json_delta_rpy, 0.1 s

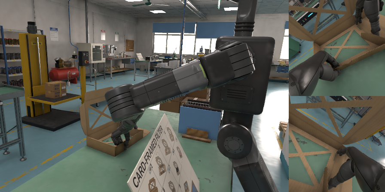R 527 -135 33, -8 7 -99, 97 -22 -9, 96, tips 14 -13 123, 24 106 124, 6 106 126, -10 40 66, -22 40 59. L 452 48 17, -16 -10 -98, -99 5 15, 0, tips 13 -40 123, 20 -50 124, 6 -51 123, -10 -43 56, -22 -41 51. Base. Camera -7 856 502, 40 -89 -23, -91 -41 4

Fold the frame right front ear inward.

{"right": {"position": {"x": -3.1, "y": 10.7, "z": 0.2}, "rotation": {"roll": 1.6, "pitch": -0.6, "yaw": -0.2}}}
